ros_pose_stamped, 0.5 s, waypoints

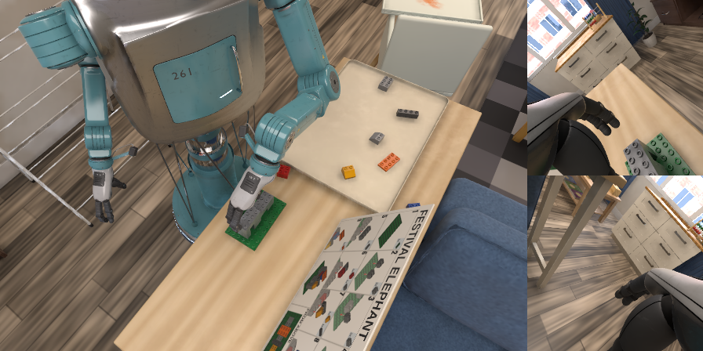R 90 -346 695, 0 0 -100, 77 -64 0, 96, tips 15 -12 123, 21 106 124, 4 106 125. L 408 -44 893, -1 -1 -100, -46 89 -1, 76, tips 15 -1 124, 24 -92 125, 6 -92 125. Base. Camera 754 -171 1658, -46 24 -86, 50 87 -3
right_pose: {position: {x: 0.0900, y: -0.3465, z: 0.6948}, orientation: {x: -0.906, y: -0.423, z: 0.000, w: 0.001}}
right_gripper: {position: 0.0960}
right_thumb: {thumb_x: 0.0150, thumb_y: -0.0120, thumb_z: 0.1231}
right_index: {index_x: 0.0212, index_y: 0.1057, index_z: 0.1242}
right_middle: {middle_x: 0.0041, middle_y: 0.1062, middle_z: 0.1253}
left_pose: {position: {x: 0.4080, y: -0.0439, z: 0.8926}, orientation: {x: 0.239, y: -0.971, z: 0.006, w: 0.006}}
left_gripper: {position: 0.0761}
left_thumb: {thumb_x: 0.0148, thumb_y: -0.0010, thumb_z: 0.1242}
left_index: {index_x: 0.0241, index_y: -0.0920, index_z: 0.1250}
left_middle: {middle_x: 0.0059, middle_y: -0.0922, middle_z: 0.1248}
base: {forward: 0.0000, left: 0.0000, turn_left: 0.000}

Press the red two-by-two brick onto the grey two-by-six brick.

right_pose: {position: {x: 0.0898, y: -0.3463, z: 0.6949}, orientation: {x: -0.906, y: -0.423, z: 0.000, w: 0.001}}
right_thumb: {thumb_x: 0.0150, thumb_y: -0.0119, thumb_z: 0.1231}
right_index: {index_x: 0.0212, index_y: 0.1056, index_z: 0.1243}
right_middle: {middle_x: 0.0040, middle_y: 0.1061, middle_z: 0.1253}
left_pose: {position: {x: 0.4002, y: 0.0143, z: 0.9064}, orientation: {x: 0.088, y: -0.996, z: 0.005, w: 0.006}}
left_gripper: {position: 0.0459}
left_thumb: {thumb_x: 0.0149, thumb_y: -0.0169, thumb_z: 0.1243}
left_index: {index_x: 0.0241, index_y: -0.0763, index_z: 0.1251}
left_middle: {middle_x: 0.0059, middle_y: -0.0765, middle_z: 0.1248}
base: {forward: 0.0000, left: -0.0001, turn_left: 0.000}
